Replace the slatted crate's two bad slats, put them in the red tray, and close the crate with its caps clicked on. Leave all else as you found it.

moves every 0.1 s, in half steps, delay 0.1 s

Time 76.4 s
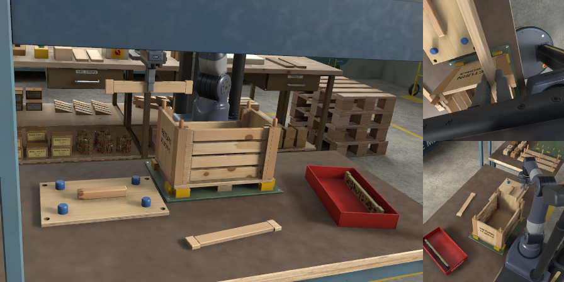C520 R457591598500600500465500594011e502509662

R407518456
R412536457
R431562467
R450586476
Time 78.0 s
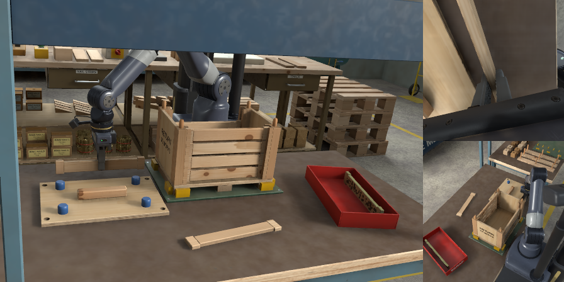C520 R429658584500600500465500594011e468538628

R502512502
hold
hold
R500498500
hold
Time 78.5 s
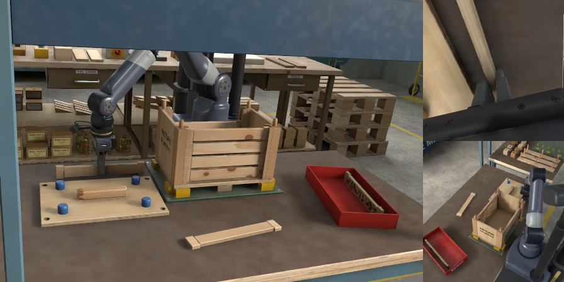C520 R429660584500600500465500594011e467539627

hold
R502498502
R502498502500500500511
hold
hold
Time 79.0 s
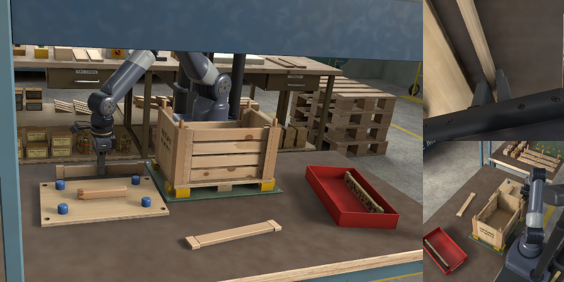C520 R429660584500600500465500594021e467539627

hold
R500500500500500500506
R500490500
R502474502
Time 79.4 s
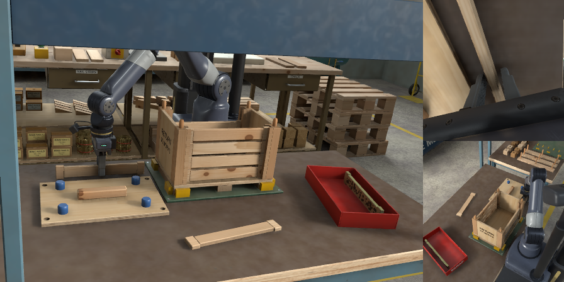C520 R429660584500600500465500594028e468539627

R504446503
R509420505
R524406513
R543404520
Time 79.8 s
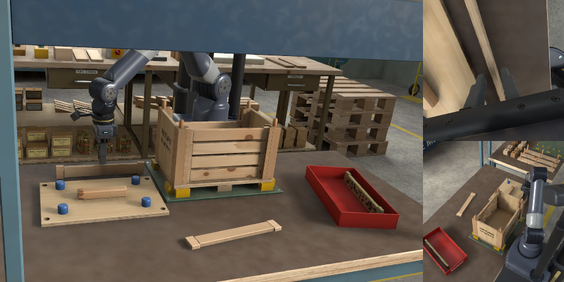C520 R431644585500600500465500594028e474530633

R556408527
R561412530
R561414530
R563414530
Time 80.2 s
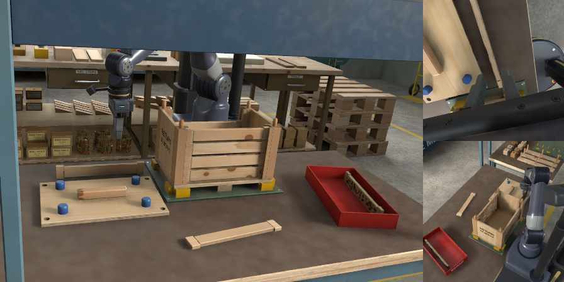C520 R443625591499600500465500594028e487517645

R563412530
R563414530
R565418532
R569424533
